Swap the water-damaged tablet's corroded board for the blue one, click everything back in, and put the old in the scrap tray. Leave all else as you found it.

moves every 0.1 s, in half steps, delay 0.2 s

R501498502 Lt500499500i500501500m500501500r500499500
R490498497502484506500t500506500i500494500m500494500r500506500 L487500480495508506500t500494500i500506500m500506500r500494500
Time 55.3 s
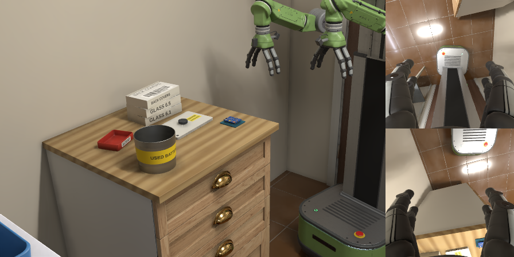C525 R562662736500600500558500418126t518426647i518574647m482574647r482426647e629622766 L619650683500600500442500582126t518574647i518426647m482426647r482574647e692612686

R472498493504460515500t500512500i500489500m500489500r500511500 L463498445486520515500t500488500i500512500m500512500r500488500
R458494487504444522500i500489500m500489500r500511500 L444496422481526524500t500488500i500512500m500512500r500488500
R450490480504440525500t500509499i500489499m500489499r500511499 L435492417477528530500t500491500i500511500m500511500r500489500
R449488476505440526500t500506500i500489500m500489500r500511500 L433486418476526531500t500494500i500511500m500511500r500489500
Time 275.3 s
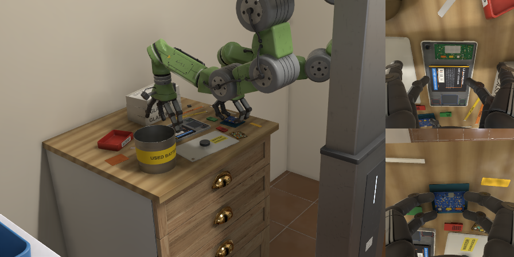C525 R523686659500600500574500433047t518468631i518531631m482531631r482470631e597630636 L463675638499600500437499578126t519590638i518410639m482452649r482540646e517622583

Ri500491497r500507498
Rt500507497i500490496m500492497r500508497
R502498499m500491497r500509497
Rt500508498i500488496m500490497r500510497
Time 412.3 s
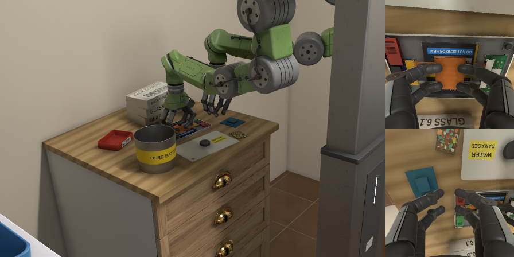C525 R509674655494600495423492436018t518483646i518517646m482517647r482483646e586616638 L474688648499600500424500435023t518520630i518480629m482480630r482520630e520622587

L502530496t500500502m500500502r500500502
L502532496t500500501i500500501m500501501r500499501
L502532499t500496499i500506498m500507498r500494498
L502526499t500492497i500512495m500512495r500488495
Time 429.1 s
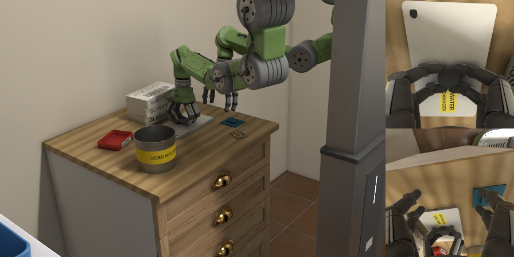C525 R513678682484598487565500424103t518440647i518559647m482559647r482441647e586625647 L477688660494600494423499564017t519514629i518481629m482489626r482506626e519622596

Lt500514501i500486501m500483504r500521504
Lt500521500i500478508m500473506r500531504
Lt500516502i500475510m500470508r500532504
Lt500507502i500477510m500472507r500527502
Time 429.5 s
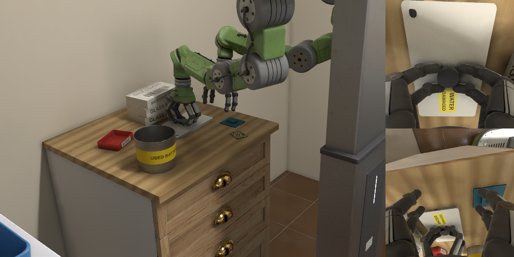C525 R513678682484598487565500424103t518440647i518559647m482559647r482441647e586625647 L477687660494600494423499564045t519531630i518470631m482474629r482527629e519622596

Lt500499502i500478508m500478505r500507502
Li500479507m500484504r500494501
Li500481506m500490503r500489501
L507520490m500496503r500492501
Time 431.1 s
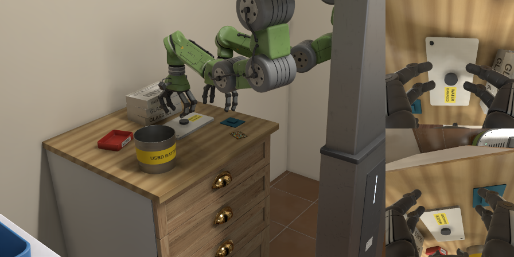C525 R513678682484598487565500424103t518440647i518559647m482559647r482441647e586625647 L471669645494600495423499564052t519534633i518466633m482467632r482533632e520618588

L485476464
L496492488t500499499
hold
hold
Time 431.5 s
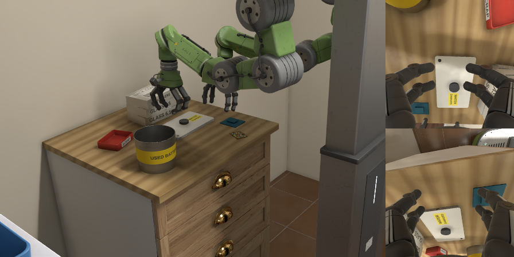C525 R513678682484598487565500424103t518440647i518559647m482559647r482441647e586625647 L467664638494600494423499564050t519533632i518467632m482467632r482533632e520616583

hold
R533498508 L516504498501484502500
R566498518 L530508497501468502500
R584500522 L538508497501460502500
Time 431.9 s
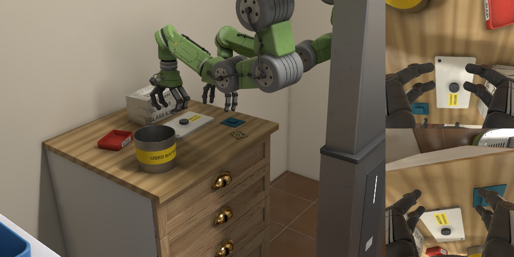C525 R516678683484598487565500424103t518440647i518559647m482559647r482441647e587625646 L469665638494600494419499558050t519533632i518467632m482467632r482533632e521616583

R578498521 L538508497501460502500
R551500514 L536510498500460500500
R519500506 L533512498500460500500
L530512497500462500500
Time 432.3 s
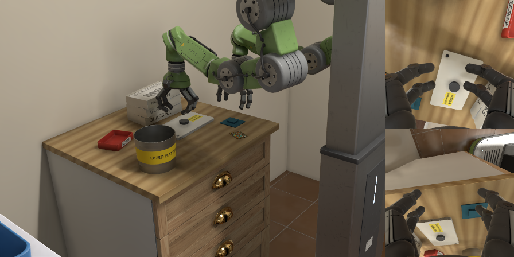C525 R530678687484598487565501424103t518440647i518559647m482559647r482441647e596626643 L477667638495600493405498533050t519533632i518467632m482467632r482533632e524616581

L530510497501462502500
L535510496500460500500
Re498498501 L536510495500460500500e511510492
Re498496501 L535510496501462502500e511516492
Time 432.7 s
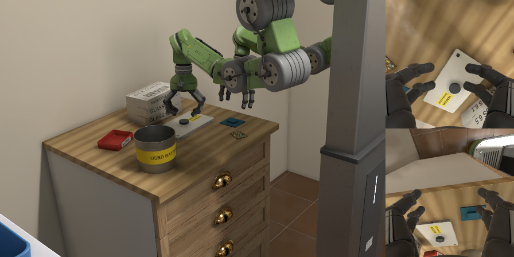C525 R529678687484598487565500424103t518440647i518559647m482559647r482441647e596626643 L483669637496600492400497505050t519533632i518467632m482467632r482533632e527615579

L535510496501462502500e511508492
L533510498500460500500e511498492
Re498506501 L533512498500460500500e510504493
L533512498500462500500
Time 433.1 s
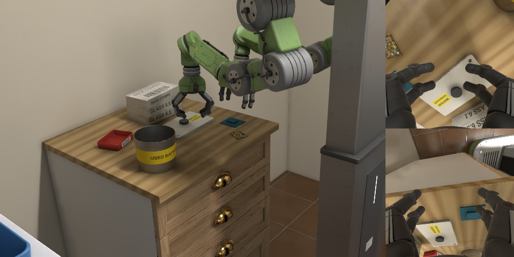C525 R529678687484598487565500424103t518440647i518559647m482559647r482441647e596625643 L489671637497600492402496480050t519533632i518467632m482467632r482533632e530617576

L535510496501462502500
L535506496501460502500
L535510496500460500500
L533510498500462500500
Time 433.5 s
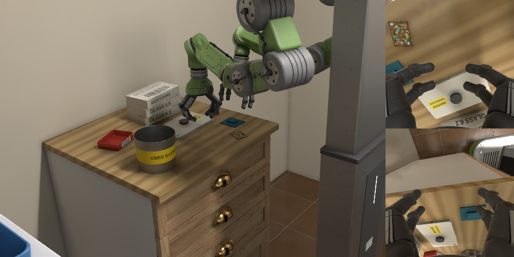C525 R529678687484598487565500424103t518440647i518559647m482559647r482441647e595626643 L496674637499600491412495454050t519533632i518467632m482467632r482533632e533617574

L533510498501462502500
L533508498503460500500
L535510496503460500500
L535510496503460500500
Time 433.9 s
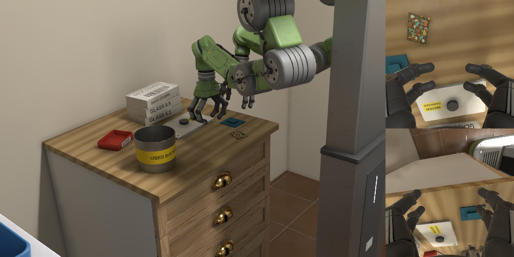C525 R529678687484598487565500424103t518440647i518559647m482559647r482441647e595626643 L504676636501600492431495428050t519533632i518467632m482467632r482533632e535616571

L535510496501462502500
L535510496501462502500
L535510496504462502500
L532510496504460502500
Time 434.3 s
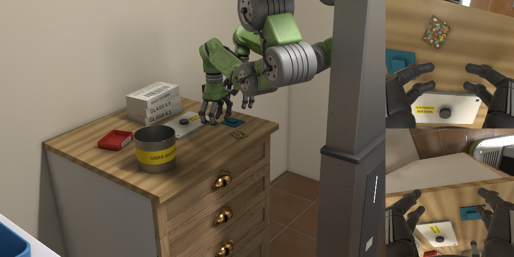C525 R529678687484598487565500424103t518440647i518559647m482559647r482441647e595626643 L511678636501600494453495412050t519533632i518467632m482467632r482533632e537615568

L532510496501460502500
L533510498501462502500
L535510496503462500500
L535510496503460500500
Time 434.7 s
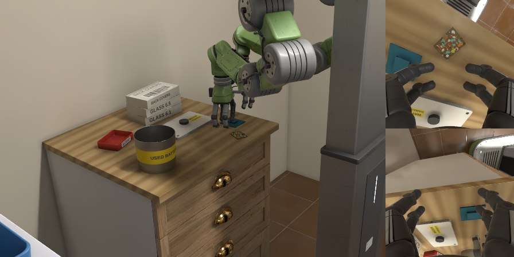C525 R529678687484598487565500424103t518440647i518559647m482559647r482441647e595626643 L516680636501600495476496403050t519533632i518467632m482467632r482533632e538615565

L535510496503460500500
L535510496504462502500
L535510496501462502500
L533510498501460502500
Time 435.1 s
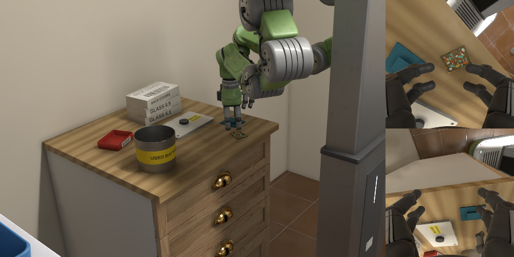C525 R529678687484598487565500424103t518440647i518559647m482559647r482441647e595626643 L524683635501600498505498400050t519533632i518467632m482467632r482533632e539615562

L533510498503460500500
L535510496503462500500
L533508498503464500500
L520506497501476502500
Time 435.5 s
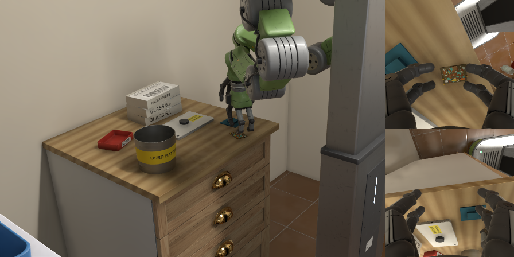C525 R529678687484598487565500424103t518440647i518559647m482559647r482441647e595626643 L530685635500600499532499405050t519533632i518467632m482467632r482533632e540615559

L509502498
hold
hold
Re500498500 L500506497502500499500e500512497
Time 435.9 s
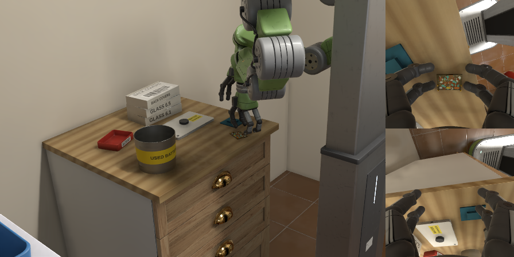C525 R529678687484598487565500424103t518440647i518559647m482559647r482441647e595626643 L533686635500600500542500409050t519533632i518467632m482467632r482533632e540615559

Re500496500 L500514497502498499500e499520496
Re500496500 L500516497e500518497
L502510499
L500508497
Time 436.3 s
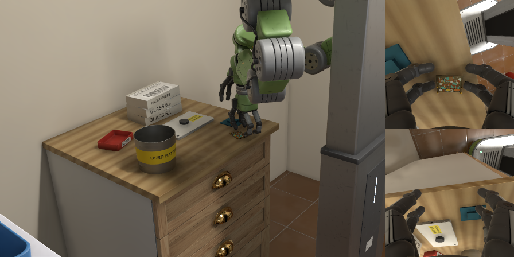C525 R529678687484598487565500424103t518440647i518559647m482559647r482441647e595626643 L533688635500600500543500410050t519533632i518467632m482467632r482533632e540618558

L502508499
L502508499
L503508498
L502508496
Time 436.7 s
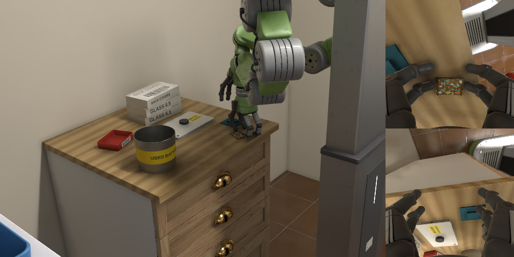C525 R529678687484598487565500424103t518440647i518559647m482559647r482441647e595625643 L533689635500600500543500410050t519533632i518467632m482467632r482533631e540618559

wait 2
Lt500495499i500506499m500506499r500494499
Lt500490499i500511499m500511499r500489499
Lt500495499i500510497m500510497r500490497
Lt500497500i500508497m500511497r500489497
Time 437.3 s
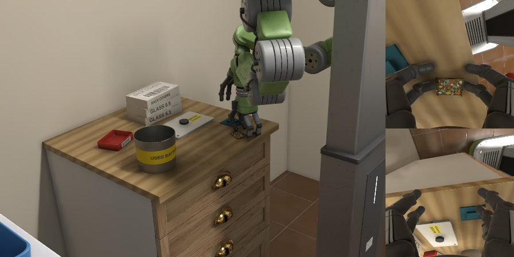C525 R529678687484598487565500424103t518440647i518559647m482559647r482441647e595625643 L533690635500600500543500410041t519528631i518471631m482469631r482531631e540619559

L500508497t500503501i500499499m500505498r500494498
Lt500503501m500505499r500495499
Li500496501
hold
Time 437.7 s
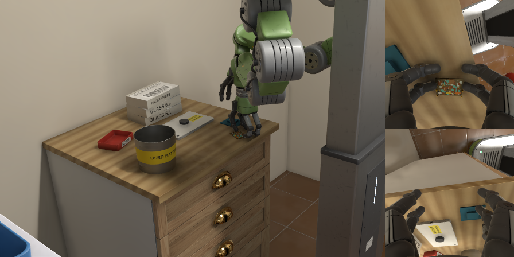C525 R529678687484598487565500424103t518440647i518559647m482559647r482441647e595625643 L533690635500600500543500410036t519527631i518475629m482469631r482531630e540619559

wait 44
L502504496
L502502496
L500500497
L500498497
L500492497
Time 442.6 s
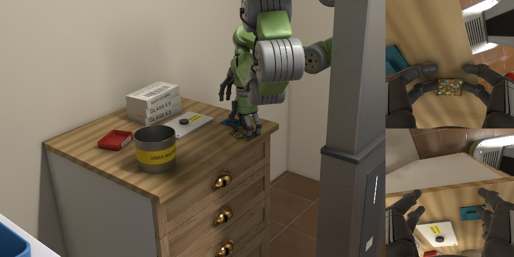C525 R529678687484598487565500424103t518440647i518559647m482559647r482441647e595625643 L533690635500600500543500410039t519529632i518474630m482469631r482531631e540619559

L500482497
L502480499i500501500m500506498r500494498
Lt500499500i500502500r500493498
Lt500498499i500503499m500508497
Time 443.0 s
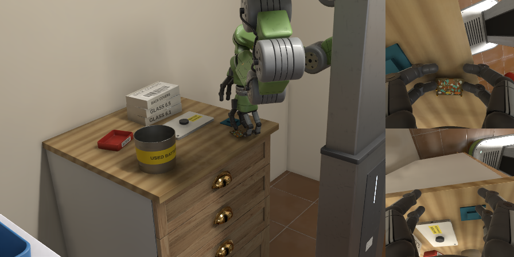C525 R529678687484598487565500424103t518440647i518559647m482559647r482441647e595625643 L533687635500600500543500410039t519529632i518474630m482469631r482531631e540617558

Li500503499r500491497
Lt500498499i500503499m500509497
Lt500498499i500503499m500510496r500490496
Li500503499m500511496r500489496
Lt500498500i500503499m500512496r500488496
Lt500498500i500503499m500513495r500487495
Li500503499m500514495r500486495
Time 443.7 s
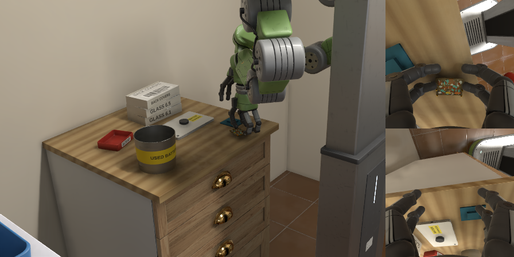C525 R529678687484598487565500424103t518440647i518559647m482559647r482441647e595625643 L533687635500600500543500410029t519525630i518480628m482469631r482531631e540617558

Lt500498499i500503499m500515494r500485494
Lt500498499i500503499m500516494r500484494
Lt500498499i500503499m500517494r500483494
Lt500498499i500503499m500518493r500482493
hold
Lt500498499i500502499m500519492r500481492
Lt500498500i500502499m500520492r500480492
Lt500498500i500503499m500521491r500479491
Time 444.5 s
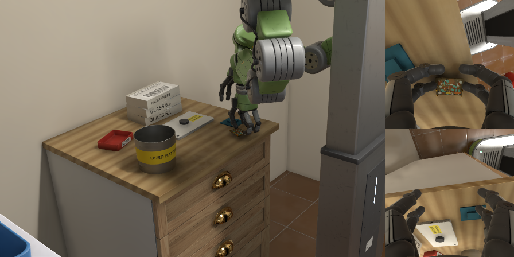C525 R529678687484598487565500424103t518440647i518559647m482559647r482441647e595625643 L533687635500600500543500410017t519520628i518486626m482469631r482531631e540617558

Lt500498500i500503499m500522491r500478491
Lt500498499i500503499m500523490r500477490
Lt500498499
Re500488500 L500482497t500498499i500502499m500524489r500476489
Re500486500 L500446497i500502498m500525488r500475488e500492497
Re500490500 L497426500503496500500t500498500i500503499m500526488e500500497
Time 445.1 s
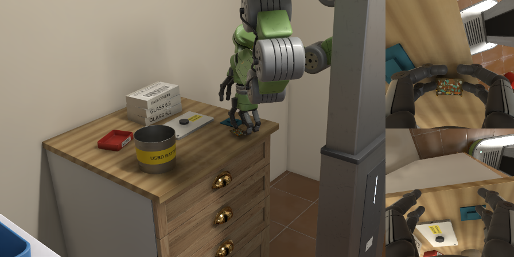C525 R529678687484598487565500424103t518440647i518559647m482559647r482441647e595625643 L533686635500600500543500410012t519517628i518489625m482469631r482531631e540617558

L488440501504490502500t500498499i500503499m500527487r500474487
L472458503507482502500r500473486
L458470504511474502500t500498499i500502499m500528486r500472486
L442476509514466502500t500499500i500501500m500527487r500473487
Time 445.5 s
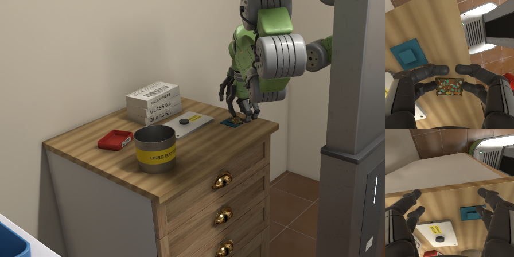C525 R529678687484598487565500424103t518440647i518559647m482559647r482441647e596624643 L529673636499600504551504414007t519515627i518492623m482469631r482531631e540616557

L427482513515464504500t500502501i500498501m500525488r500476488
L411488515516464505500t500508504i500485507m500510499r500490499
L396492518516464505500i500485507m500512499r500488499
L393494518516464505500t500505503i500488506m500514499r500487499
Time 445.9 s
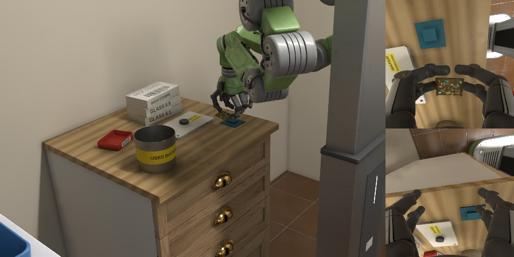C525 R529678687484598487565500424103t518440647i518559647m482559647r482441647e596624643 L512670639495599515571514431016t519519629i518486627m482469632r482531631e541616557

L404496515516464505500m500515497r500485497
L414498512516464505500m500516495r500484496
L419498509516464505500m500518494r500482494
L419500506516464505500m500519493r500481493
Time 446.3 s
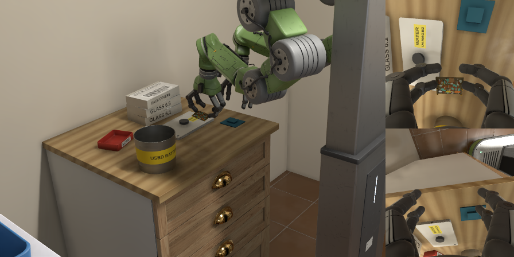C525 R529678687484598487565500424103t518440647i518559647m482559647r482441647e596624643 L492669643488597523586522453028t519522631i518478631m482470634r482530634e539618562

L418500501516464505500m500520492r500479492
L419500499518466504500m500522491r500478491
L419500499520466500500m500523490r500477490
L419498496523466498500m500524488r500476489
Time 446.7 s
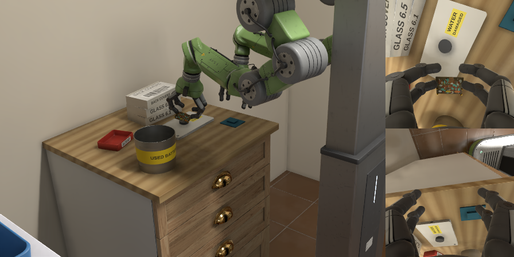C525 R529678687484598487565500424103t518440647i518559647m482559647r482441647e596624643 L477669643481594529593527476028t519522631i518478631m482470634r482530634e536620564

L420498493524468495500m500525487r500474487
L419500489524470495500m500526486r500473486
L419500486524470495500m500527485r500472485
L418500484524468495500m500529484r500471484
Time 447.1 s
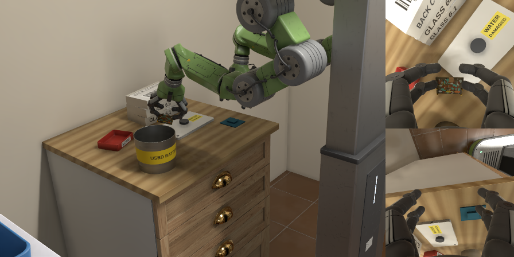C525 R529678687484598487565500424103t518440647i518559647m482559647r482441647e596624643 L458669642476588540597524505028t519522631i518478631m482470634r482530634e532621567

L420500483524468495500m500530483r500470483
L420498480524470495500m500530482r500469482
L420500477524470495500m500531480r500468480
L419500479524468495500m500532480r500467480
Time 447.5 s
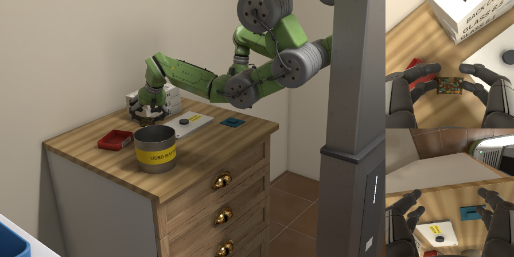C525 R529678687484598487565500424103t518440647i518559647m482559647r482441647e596624643 L440669639470582549594517529028t519522631i518478631m482470634r482530634e526622569

L419500479524468495500m500533480r500466479
L422498479524470495500m500534480
L422500479524470495500m500534479r500465478
L437498483519474496500m500535479
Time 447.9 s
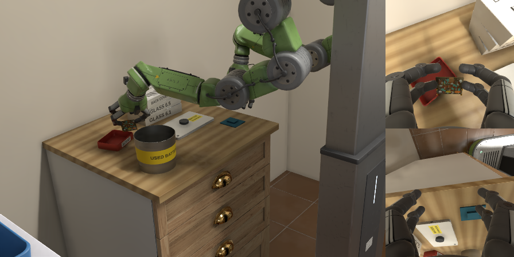C525 R529678687484598487565500424103t518440647i518559647m482559647r482441647e596624643 L425669635464576554587507549028t519522631i518478631m482470633r482531634e518623570

L467498490510486497500
L493498498
hold
hold
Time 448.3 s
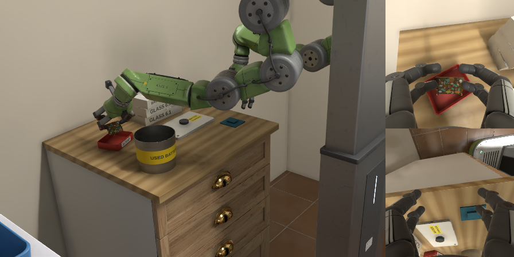C525 R529678687484598487565500424103t518440647i518559647m482559647r482441647e596624643 L416669633459572556581500559028t519522631i518478631m482470633r482531634e514623570

hold
hold
L503498500
L504498502
hold
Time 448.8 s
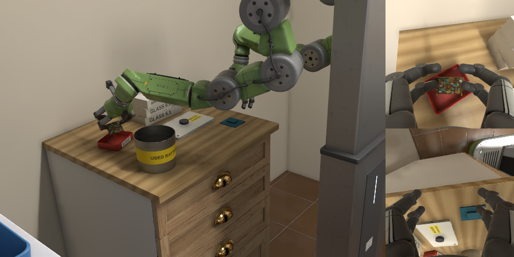C525 R529678687484598487565500424103t518440647i518559647m482559647r482441647e596624643 L416669633459572556581500559028t519522631i518478631m482470633r482531634e514623570

hold
L502498499
hold
hold
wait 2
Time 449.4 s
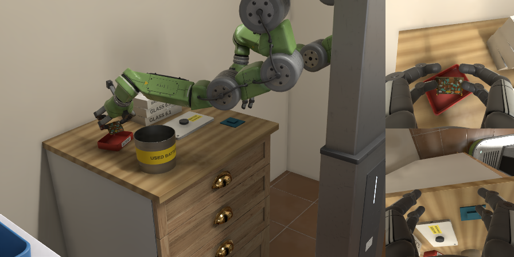C525 R529678687484598487565500424103t518440647i518559647m482559647r482441647e596624643 L416669633459572556581500559028t519522631i518478631m482470633r482531634e514623570

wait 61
L501512502
L500526503
L500530503
L500524503501500502500
L501520502
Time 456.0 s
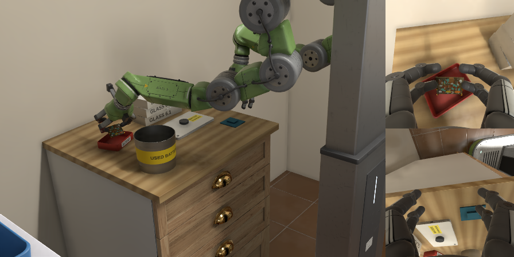C525 R529678687484598487565500424103t518440647i518559647m482559647r482441647e596624643 L416673634459572556581500559028t519522631i518478631m482470633r482531634e513624571

L503520498
L503518498
L502516499
L503510500
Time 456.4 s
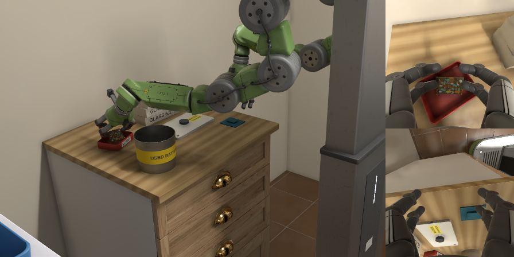C525 R529678687484598487565500424103t518440647i518559647m482559647r482441647e596624643 L416678634459572556581500559028t519522631i518478631m482470633r482531634e513626571

hold
L502498499
hold
hold
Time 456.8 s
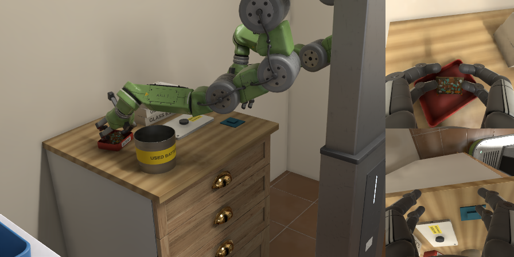C525 R529678687484598487565500424103t518440647i518559647m482559647r482441647e596624643 L416679634459572556581500559028t519522631i518478631m482470633r482531634e513626571

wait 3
L500498497
hold
L502498499
hold
Lt500507500i500493500m500529481r500471481
Lt500512503i500487504m500525488r500474487
Lt500514508i500483510m500524497r500476497
